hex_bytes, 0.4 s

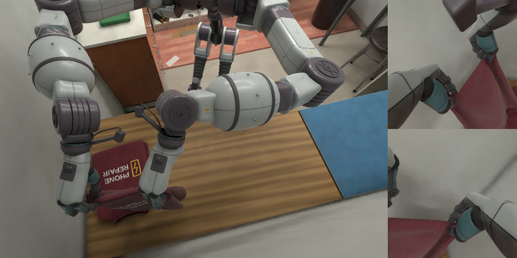R -313 580 44, -7 97 -23, -26 -24 -93, 0, tips 23 51 152, 31 71 154, 6 70 153. L -125 580 68, -6 97 -23, 27 24 93, 1, tips 20 -49 152, 32 -70 154, 6 -71 155. Base. Camera 1801, -4 92 40, 100 5 0

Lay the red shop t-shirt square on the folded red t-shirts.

696A558B67AE835772FFF8008008008037EF7F28008008009C565688883A7CA750FEA800800800800800800800800800800800800
